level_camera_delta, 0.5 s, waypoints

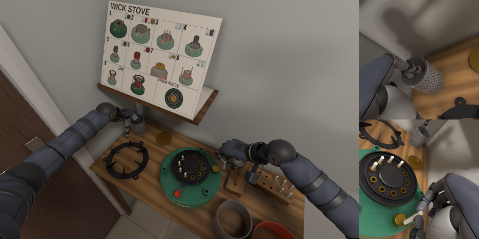R 168 574 326, -7 100 7, -71 -9 70, 0, tips 17 36 106, 19 55 108, 7 44 68, -10 41 61, -22 40 55. L -237 638 565, 0 100 0, -22 0 -98, 94, tips 15 8 124, 24 -102 126, 6 -102 126, -10 -40 66, -22 -39 60. Base. Camera 770, 0 72 69, 100 0 0

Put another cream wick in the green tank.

R373523584500454500501t500502499i500498499m500500500r500500500l500500500 L500500500500500500499t500500500i500500500m500499500r499500500l500500500 B500500500
